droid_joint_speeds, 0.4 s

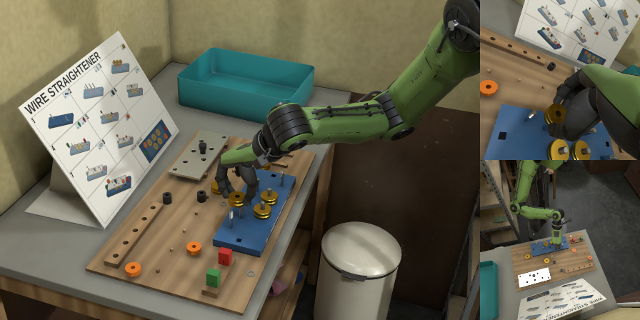R joints -8 35 120 -96 70, 396 -380 84, 0 0 -100, 50 -87 0, 31, tips 15 23 124, 24 69 125, 6 69 125, -10 43 56. Torso joints 757. Base. Camera 742 517 808, -30 -78 -55, -94 35 2

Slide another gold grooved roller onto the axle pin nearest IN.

[-0.06, 0.01, 0.06, 0.00, -0.01, 0.83, 0.000, 0.000, 0.000, 0.000, 0.000, 0.000, 0.000, 0.000, 0.000, 0.000, 0.000, 0.000, 0.000, 0.000, 0.000, 0.000]
